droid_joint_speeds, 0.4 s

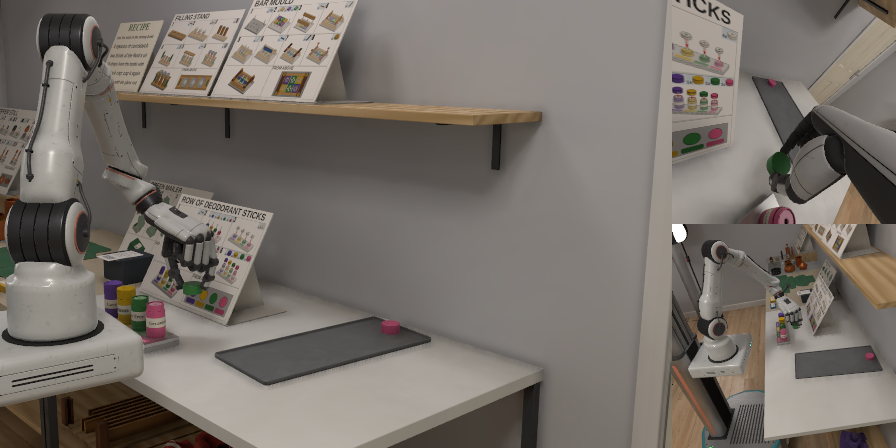R joints -52 18 119 -66 70 111, 455 270 137, 4 -3 -100, 68 -73 5, 22, tips 21 36 176, 21 95 177, 9 64 89, -14 60 80, -31 59 72. Torso joints 517. Base. Camera -337 -1416 626, 57 80 -19, 82 -58 1

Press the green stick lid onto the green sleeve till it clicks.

[-0.47, 0.01, -0.08, 0.13, 0.34, 0.09, 0.95, 0.000, 0.000, 0.000, 0.000, 0.000, 0.000, 0.000, 0.000, 0.000, 0.000, 0.000, 0.000, 0.000, 0.000, 0.000, 0.000, 0.000, 0.000, 0.000]
